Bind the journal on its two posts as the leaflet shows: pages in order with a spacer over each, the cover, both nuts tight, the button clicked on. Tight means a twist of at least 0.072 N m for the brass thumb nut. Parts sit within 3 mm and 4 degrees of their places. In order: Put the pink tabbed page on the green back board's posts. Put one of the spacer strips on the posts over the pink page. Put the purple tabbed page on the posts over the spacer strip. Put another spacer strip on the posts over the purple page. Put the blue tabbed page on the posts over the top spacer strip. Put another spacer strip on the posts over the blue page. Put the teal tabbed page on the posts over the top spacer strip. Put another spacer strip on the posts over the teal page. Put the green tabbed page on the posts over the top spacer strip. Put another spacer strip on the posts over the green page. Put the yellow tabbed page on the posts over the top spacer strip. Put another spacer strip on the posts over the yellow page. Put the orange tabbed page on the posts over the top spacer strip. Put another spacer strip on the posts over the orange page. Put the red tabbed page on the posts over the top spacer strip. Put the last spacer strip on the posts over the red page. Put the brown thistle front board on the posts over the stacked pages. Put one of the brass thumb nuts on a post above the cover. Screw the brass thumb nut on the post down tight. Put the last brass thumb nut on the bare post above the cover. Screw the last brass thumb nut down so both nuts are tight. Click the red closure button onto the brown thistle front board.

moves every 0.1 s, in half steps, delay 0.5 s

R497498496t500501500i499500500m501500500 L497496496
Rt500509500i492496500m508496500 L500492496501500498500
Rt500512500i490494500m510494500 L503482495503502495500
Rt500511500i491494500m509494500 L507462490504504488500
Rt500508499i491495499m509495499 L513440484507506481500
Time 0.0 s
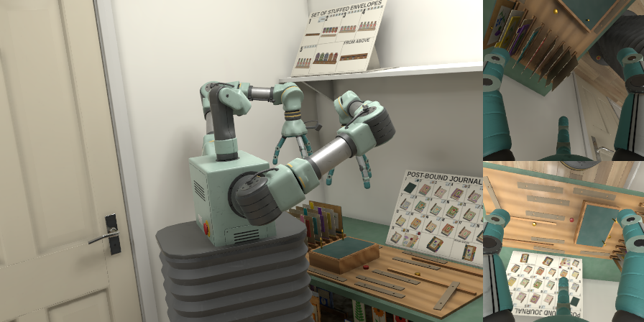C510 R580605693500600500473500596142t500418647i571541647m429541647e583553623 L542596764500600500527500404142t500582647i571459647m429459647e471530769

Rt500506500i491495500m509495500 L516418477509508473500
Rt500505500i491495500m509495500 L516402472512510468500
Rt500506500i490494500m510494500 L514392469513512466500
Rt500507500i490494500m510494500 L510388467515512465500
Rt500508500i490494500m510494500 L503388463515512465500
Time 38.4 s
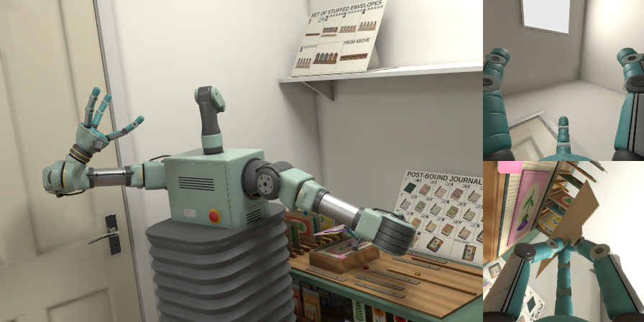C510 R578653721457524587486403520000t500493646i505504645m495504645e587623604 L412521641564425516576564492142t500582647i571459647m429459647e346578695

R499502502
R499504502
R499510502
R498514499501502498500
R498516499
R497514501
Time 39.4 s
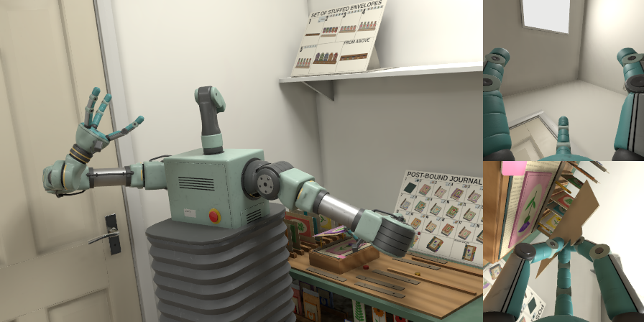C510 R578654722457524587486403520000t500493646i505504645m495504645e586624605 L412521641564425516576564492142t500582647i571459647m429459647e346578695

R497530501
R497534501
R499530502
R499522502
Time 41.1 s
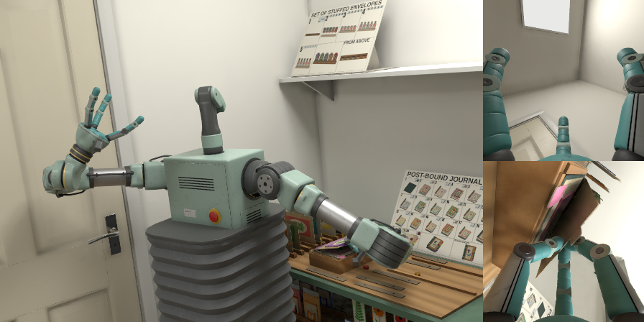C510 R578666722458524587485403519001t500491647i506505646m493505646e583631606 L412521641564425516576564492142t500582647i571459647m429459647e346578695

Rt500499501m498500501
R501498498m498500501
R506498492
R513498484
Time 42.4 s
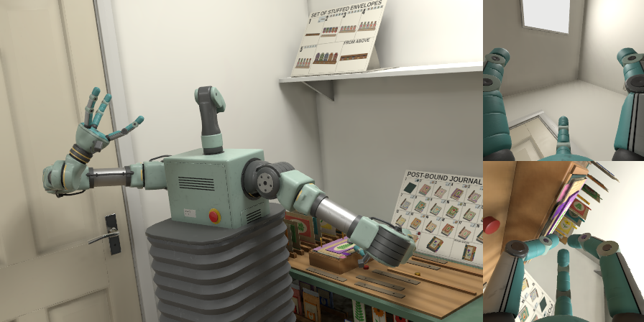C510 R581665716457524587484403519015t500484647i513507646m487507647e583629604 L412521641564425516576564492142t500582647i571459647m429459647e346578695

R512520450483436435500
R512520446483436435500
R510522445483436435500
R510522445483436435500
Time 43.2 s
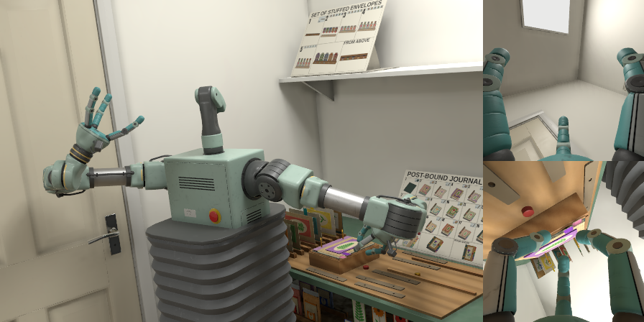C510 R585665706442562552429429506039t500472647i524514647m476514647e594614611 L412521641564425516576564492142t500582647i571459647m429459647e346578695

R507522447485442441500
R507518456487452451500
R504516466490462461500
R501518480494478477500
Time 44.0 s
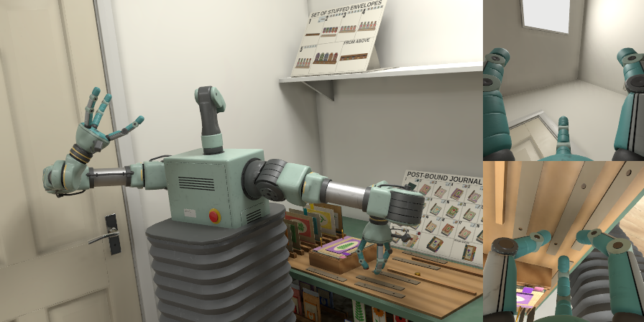C510 R589675684486599505415491448040t500472647i524514647m476514647e597607612 L412521641564425516576564492142t500582647i571459647m429459647e346578695

hold
R497506501
R498514499
R496522498502502501500
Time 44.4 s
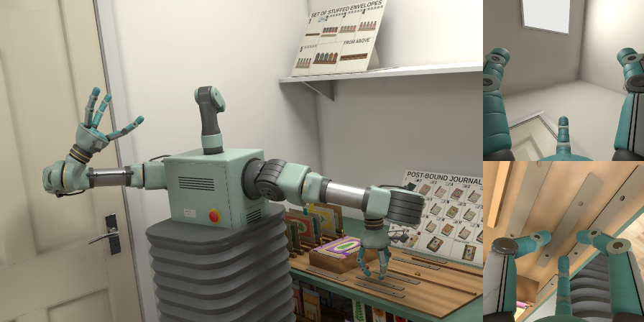C510 R590679681500600501423501437040t500472647i524514647m476514647e597608612 L412521641564425516576564492142t500582647i571459647m429459647e346578695

R498524499t500505500i496497500m504498500
R497522501t500506500i495496500m504497500
R499518502t500506500i495496500m504497500
Rt500504500i496498500m504497500
Rt500503498i495497498m504498498
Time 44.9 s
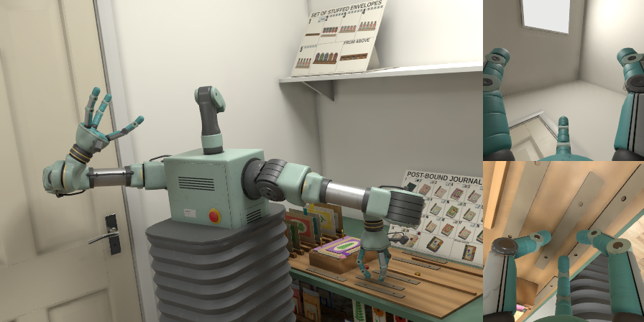C510 R590680680500600501422500437040t500472647i524514647m476514647e596608612 L412521641564425516576564492142t500582647i571459647m429459647e346578695

Rt500506498i491495497m508496497
Rt500506498i491495497m507496497
Rt500506498i493495497m506496497
Rt500505498i494495497m505495497
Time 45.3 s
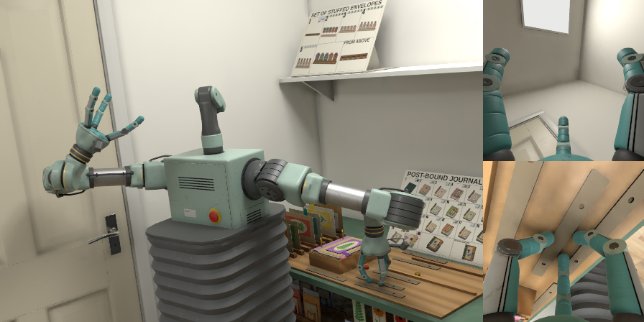C510 R590684680500600501422501438030t500478647i520512647m479512647e596609612 L412521641564425516576564492142t500582647i571459647m429459647e346578695

hold
R499500502
R499492502
R499482502
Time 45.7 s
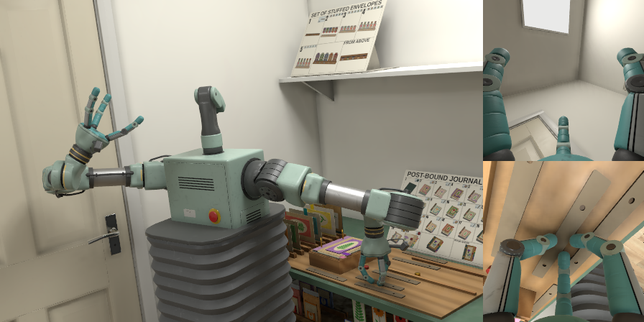C510 R590685680500600501422501438019t500482645i514510645m485510645e596610612 L412521641564425516576564492142t500582647i571459647m429459647e346578695

R499458502500502500500
R499434502500506500500
R497408505500520500500
R493396514497536501500
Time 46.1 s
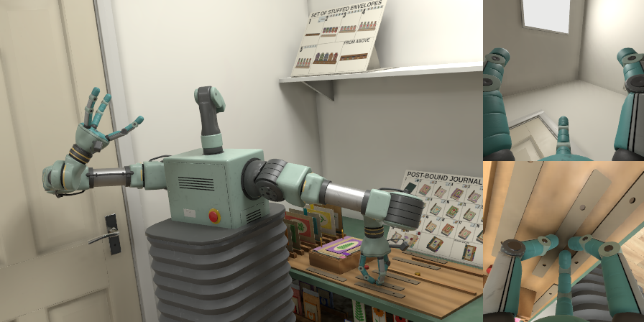C510 R590685680500600502422501438015t500484645i511510644m488510644e596610612 L412521641564425516576564492142t500582647i571459647m429459647e346578695

R485408537497556501500
R476434564499570502500
R466464597499580502500
R457480620499584502500
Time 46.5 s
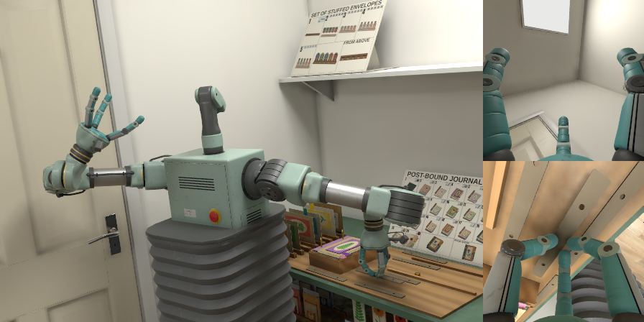C510 R590677680500600502421501439014t500482645i510508644m489508643e596607611 L412520641564425516576564492142t500582647i571459647m429459647e346578695

R451486637497584501500e526558670
R448486642497584501500e519528674
R448486642498586499500e513500668
R447486639500586500500e503484661
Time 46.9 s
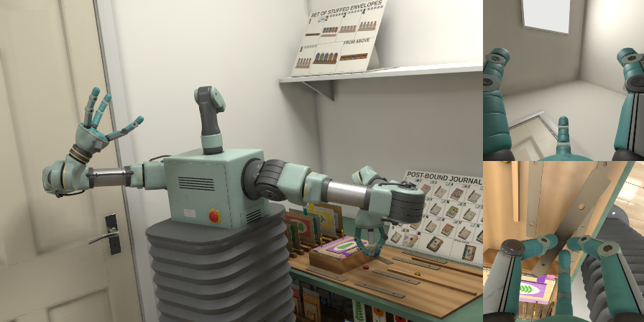C510 R587663687500600501405500470014t500482645i510508644m489508643e599607616 L412521641564425516576564492142t500582647i571459647m429459647e346578695

R449488636500584500500e494474654
R452488630500580500500e484474642
R459488612500568500500e480474618
R467492587502554501500e480478588
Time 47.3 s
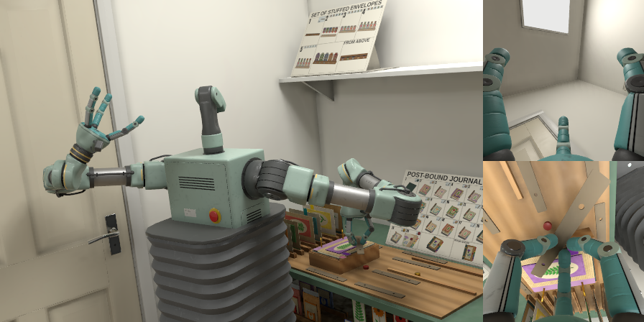C510 R579660711500600500402499521013t500482645i509508644m489508643e604617643 L412520641564425516576564492142t500582647i571459647m429459647e346578695

R480502553503534499500e487486552
R489510526503520499500e490504524
Re496506507
hold
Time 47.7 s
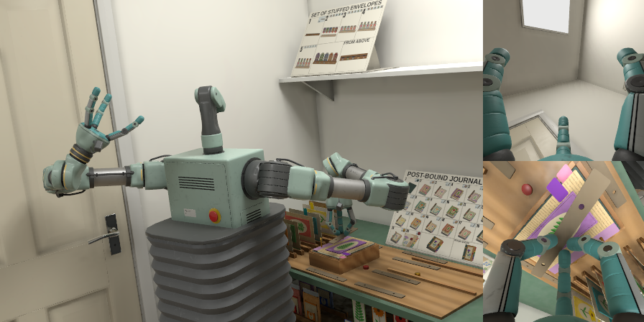C510 R571659735500600499424500565013t500482645i509508644m489508643e603613671 L412520641564425516576564492142t500582647i571459647m429459647e346578695

hold
hold
hold
hold
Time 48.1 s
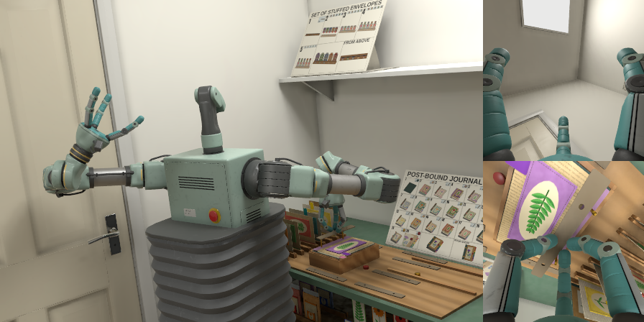C510 R568659744500600500439500579013t500482645i509508644m489508643e601610684 L412521642564425516576564492142t500582647i571459647m429459647e346578695

hold
R499498497
R500498496
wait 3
R495498502
R489500508
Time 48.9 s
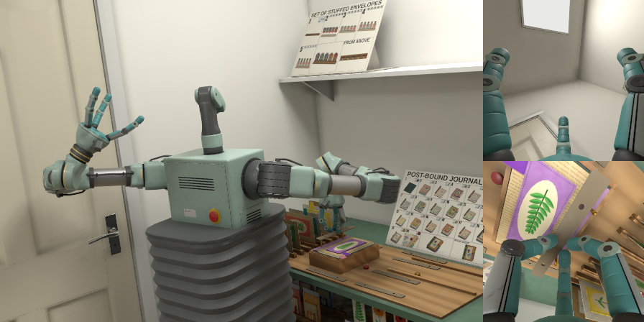C510 R567660745500600500440500580013t500482645i509508644m489508643e600611684 L412520641564425516576564492142t500582647i571459647m429459647e346578695

R483500516
R479500523
R483500520501500498500
R487502516
R494506508
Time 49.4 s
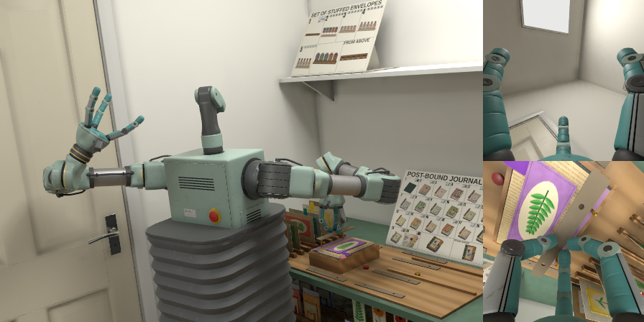C510 R568660744500600500440500580013t500482645i509508644m489508643e601611683 L412520641564425516576564492142t500582647i571459647m429459647e346578695

R496510503
R498518499
R499524497
R499530497
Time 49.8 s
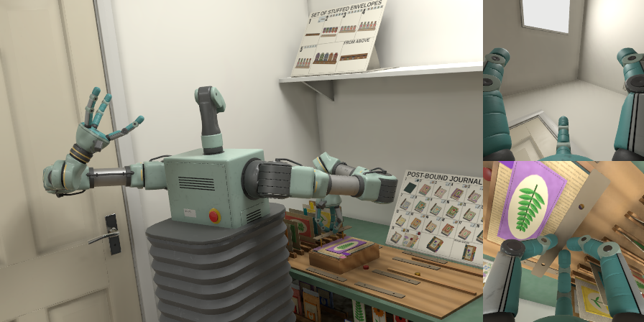C510 R565660748500600500440500580013t500482645i509508644m489508643e599611688 L412520641564425516576564492142t500582647i571459647m429459647e346578695

R499532497
R499528497
R499522497
hold
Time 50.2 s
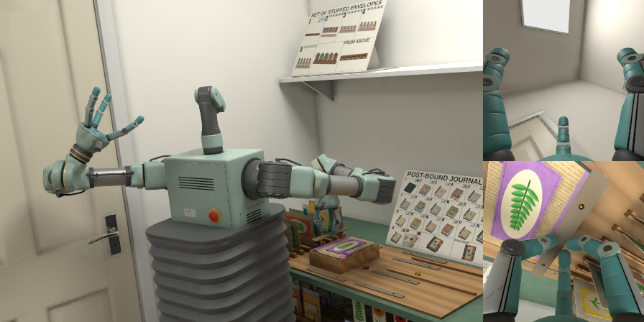C510 R564662749501600501440500580013t500482645i509508644m489508643e598613689 L412520642564425516576564492142t500582647i571459647m429459647e346578695

hold
hold
hold
Rt500502499i501498500m499499501
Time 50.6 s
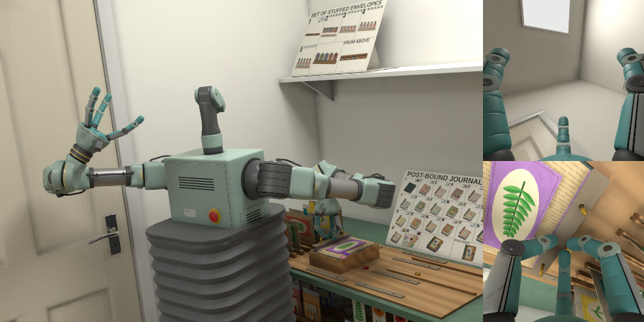C510 R564668749501600501440500580013t500482645i509508644m489508643e597616688 L412520642564425516576564492142t500582647i571459647m429459647e346578695

Rt500498500i507501502m494501502
Rt500495501i510503503m491503503
Rt500494501i511504503
Rt500496501i506503502m495503502
hold
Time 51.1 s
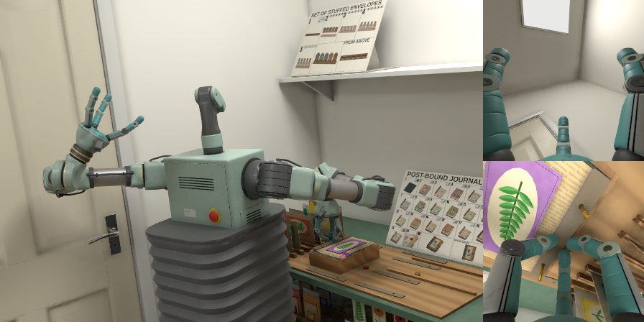C510 R564670749501600501440500580013t500482645i509508644m489508643e597617687 L412520642564425516576564492142t500582647i571459647m429459647e346578695

hold
R498494499
R498476499
R498452499
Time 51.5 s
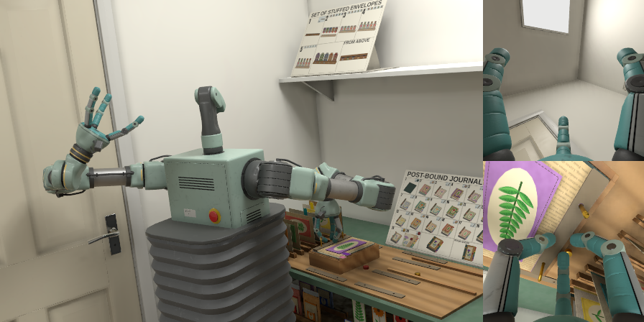C510 R564670749501600501440500580026t500478646i518510646m482510646e597617687 L412520642564425516576564492142t500582647i571459647m429459647e346578695

R497422501500494500500
R490406502501484498500t500504500i496498500m504498500
R470416507504462497500t500503499i496498498m504498498
R444442514505440498500t500506498i491495497m508495497
R414464524508418497500t500501499i498499499m502499499
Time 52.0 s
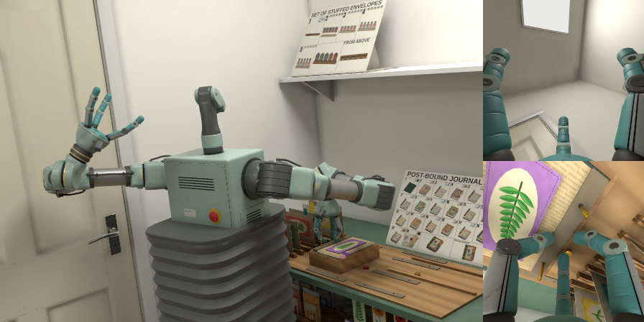C510 R564669749501600501440500580031t500476647i520512647m480512647e597617688 L412520642564425516576564492142t500582647i571459647m429459647e346578695

R389470533511404496500t500503499i496497499m504498499
R370468539513394497500t500498501i502501501m498501501
R362466542513390497500t500502500i497498499m502499499
R362466542513390497500t500498501i501501501m498501501
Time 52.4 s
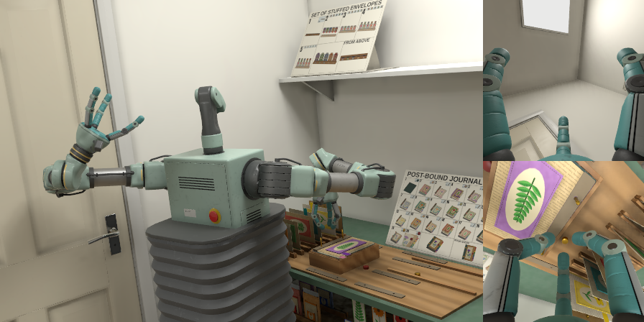C510 R562655750501600502433500574026t500479646i518510647m482510647e598607691 L412520641564425516576564492142t500582647i571459647m429459647e346578695

R366468539513394497500t500502499i497498499m503498499
R381472536513406497500t500499501i501501501m499501501
R400480530510420498500i503502501m498501501
R432504519507444499500m497502502
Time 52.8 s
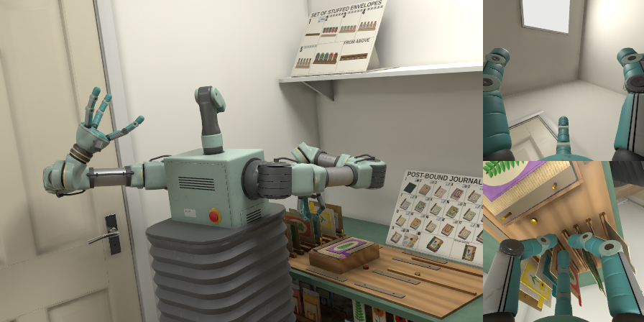C510 R545649755501600508404498528017t500482645i514508645m486508645e593602702 L412520641564425516576564492142t500582647i571459647m429459647e346578695

R459524510504466500500
R483534503502486501500
R494530499
R499516497e496522500
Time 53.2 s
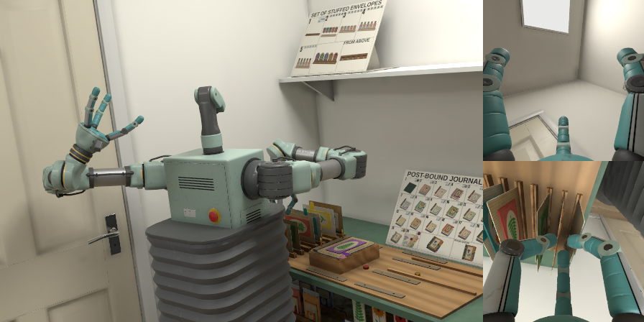C510 R521644763495599514407501464016t500482645i513507645m487508645e582595717 L411520642564425516577564492142t500582647i571459647m429459647e346578695

hold
hold
hold
hold
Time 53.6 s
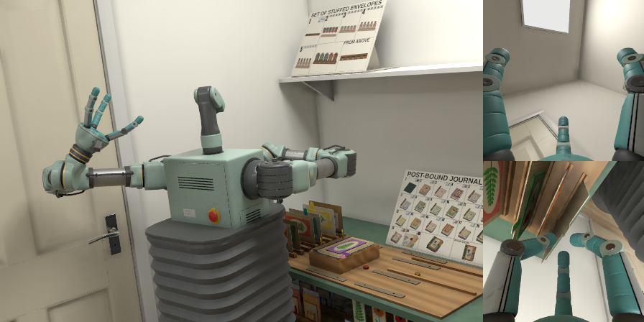C510 R511646766492599515419503441022t500481647i516509646m484510647e576596723 L411521642564425516577564492142t500582647i571459647m429459647e346578695

hold
hold
hold
R504498497
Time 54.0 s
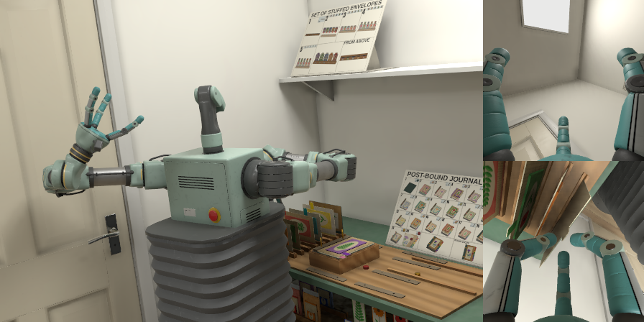C510 R511649766492599515420503441022t500481647i516509646m484510647e576599723 L412520642564425516576564492142t500582647i571459647m429459647e346578695

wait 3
R499504497
R498512499t500504500i497498500m504498500
R497524501t500505500m505497500
R496532503502498501500t500505500i496498500
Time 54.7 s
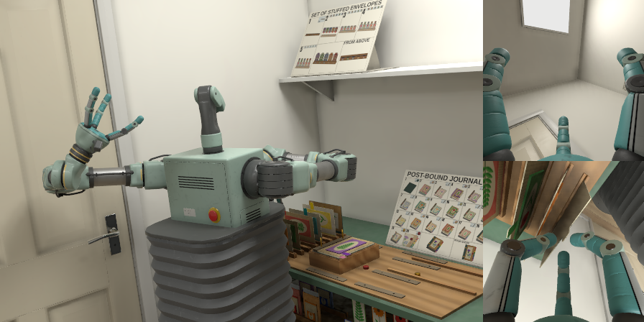C510 R511649766492598515419503441022t500481647i516509646m484510647e576599722 L411520642564425516576564492142t500582647i571459647m429459647e346578695

R496532503t500505500i496498500m505497500
R497524501t500505500i496498500m505497500
R500512500t500505500i496498500m505497500
Rt500505500i496497500m505497499
Rt500501500i496497500m501499499
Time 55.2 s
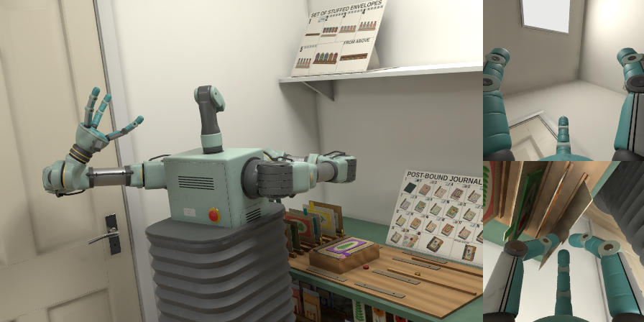C510 R511652767492598515419503441015t500484647i514508646m487508647e576600722 L411521642564425516577564492142t500582647i571459647m429459647e346578695

Ri496497500
Rt500499499i495496499
Rt500507496i493495495m507495496
Rt500516491i483490487m518489488
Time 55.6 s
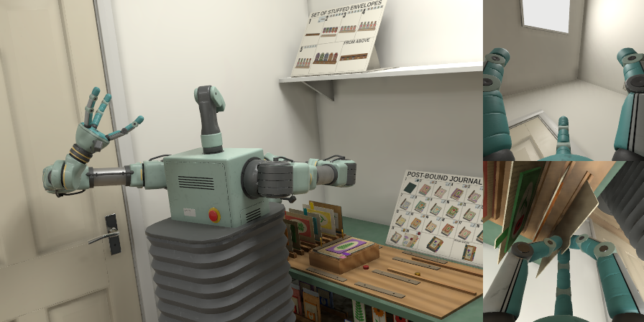C510 R510656767491598516420503440005t500490647i510506647m492505647e575604722 L411520642564425516576564492142t500582647i571459647m429459647e346578695

R501494498t500524486i475485478m527485479
R501480498t500524486i474484477m527485478
R502462496
R505444489505500503500
R513432480510500507500
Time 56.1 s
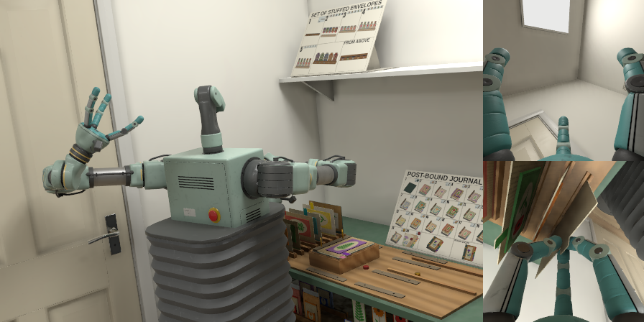C510 R510656767491598516420503440001t500490646i506505647m493504646e575604722 L411521642564425516577564492142t500582647i571459647m429459647e346578695

R525422464518500514500
R537412449526500520500
R549402435534500526500
R556396425538500531500
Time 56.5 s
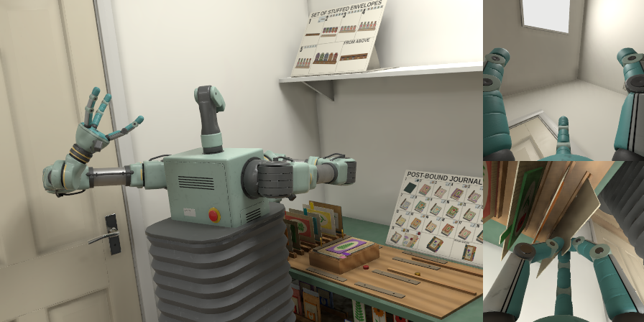C510 R511654768491598516420503440000t500493646i505504645m495504645e575602722 L411520642564425516576564492142t500582647i571459647m429459647e346578695

R558392422542500532500
R560396423541502534500
R564418427534508540500
R570446433523518548500
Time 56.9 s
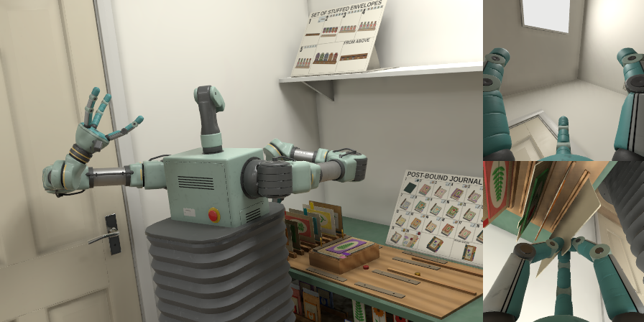C510 R515639762483595527420503441000t500493646i505504646m495504645e583598716 L411521642564425516577564492142t500582647i571459647m429459647e346578695

R580490440509530558500
R587524448498538566500
R593554453488544572500
R594564456484546575500
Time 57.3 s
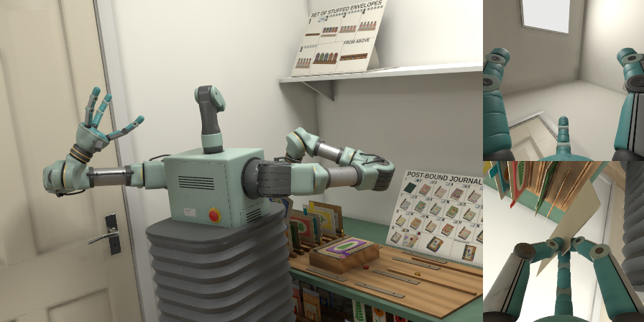C510 R525620749466580550419502442000t500493646i505504646m495504645e598601693 L412520641564425516576564492142t500582647i571459647m429459647e346578695

R592570457482548576500
R591570459482548576500
R591572459479548577500
R593574458481548578500e433534385
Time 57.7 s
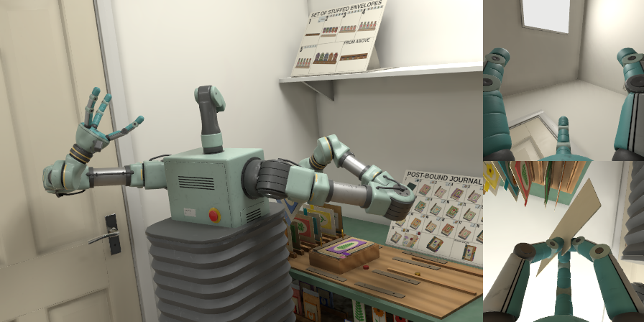C510 R538618739451562562413475457000t500493646i505504646m495504645e604617661 L412521641564425516576564492142t500582647i571459647m429459647e346578695

R593574458481548578500e430538404
R589572458482548574500e431540424
R574560464483540563500
R558548474486532549500
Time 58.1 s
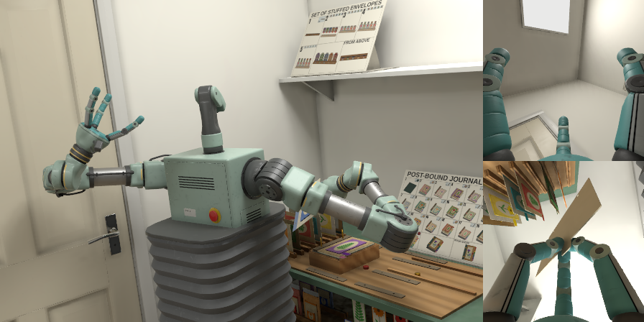C510 R555629731446544571427433486000t500493646i505504645m495504645e595629629 L412521641564425516576564492142t500582647i571459647m429459647e346578695

R535546484491520531500
R517552493495512518500
R504544500
hold
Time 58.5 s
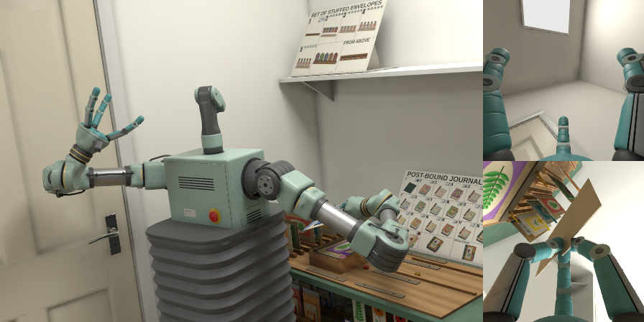C510 R571642724451528582465407511000t500493646i505504645m495504645e583635610 L412521641564425516576564492142t500582647i571459647m429459647e346578695

hold
hold
hold
hold
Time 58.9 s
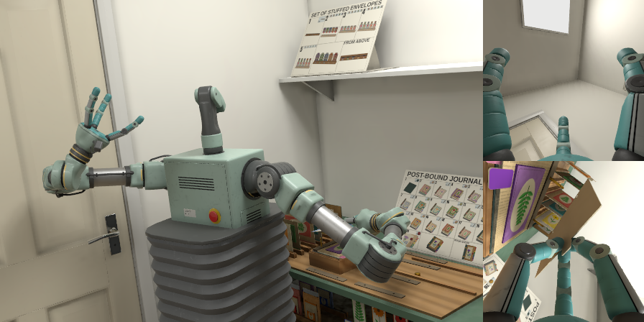C510 R578651721457524587485403519000t500493646i505504645m495504645e577639606 L412521641564425516576564492142t500582647i571459647m429459647e346578695

hold
R497498505
hold
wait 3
R499502502
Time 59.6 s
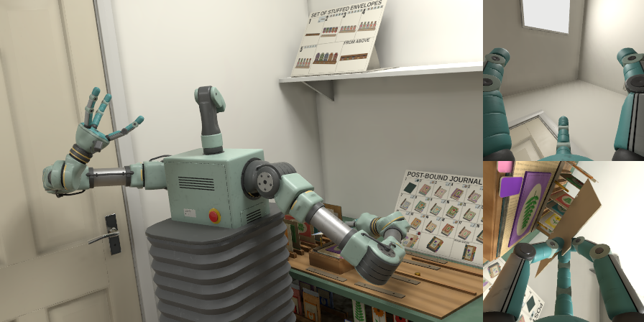C510 R578653721457524587485403519000t500493646i505504645m495504645e576641606 L412521641564425516576564492142t500582647i571459647m429459647e346578695

R499508502501500498500
R499514502
R499518502502502496500
R499516502
R499516502
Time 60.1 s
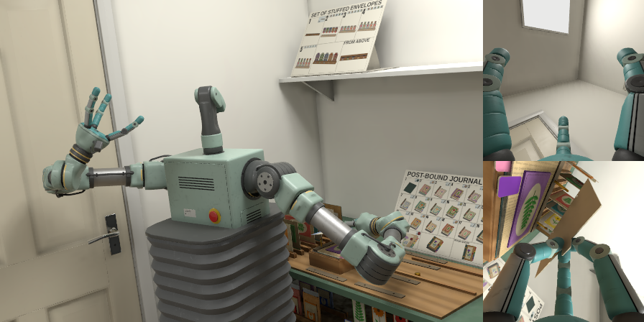C510 R578653722457524587485403519000t500493646i505504645m495504645e576641606 L412521641564425516576564492142t500582647i571459647m429459647e346578695

R500516500501500498500
R499520502
R499526502
R499532502
